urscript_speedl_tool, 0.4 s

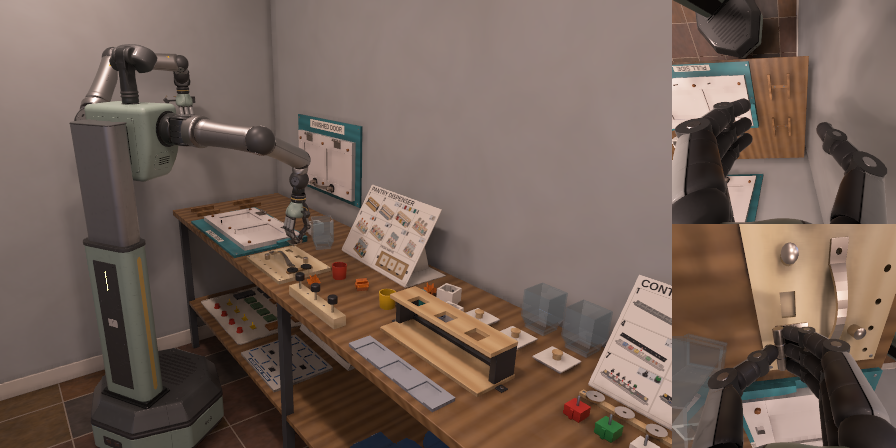R -159 713 1948, -6 100 -3, -84 -7 -55, 5, tips 0 -16 144, 23 7 146, 0 7 146, -23 8 146. L -733 346 2545, 0 100 -1, -45 1 90, 76, tips 0 48 145, 23 -46 147, 0 -46 146, -23 -46 147. Base. Camera 1619, 0 32 95, 100 0 0

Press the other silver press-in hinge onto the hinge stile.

speedl(in_tool([-0.220, -0.004, -0.005, 0.00, 0.00, 0.00]), a=5) # right
rq_move(255) # right
set_thumb([0.000, 0.000, 0.000]) # right
set_index([0.000, 0.000, 0.000]) # right
set_middle([0.000, 0.000, 0.000]) # right
set_ring([0.000, 0.000, 0.000]) # right
speedl(in_tool([-0.002, 0.000, 0.001, 0.00, 0.00, 0.00]), a=5) # left
rq_move(100) # left
set_thumb([0.000, 0.000, 0.000]) # left
set_index([0.000, 0.000, 0.000]) # left
set_middle([0.000, 0.000, 0.000]) # left
set_ring([0.000, 0.000, 0.000]) # left
set_base([0.000, 0.000, 0.000])
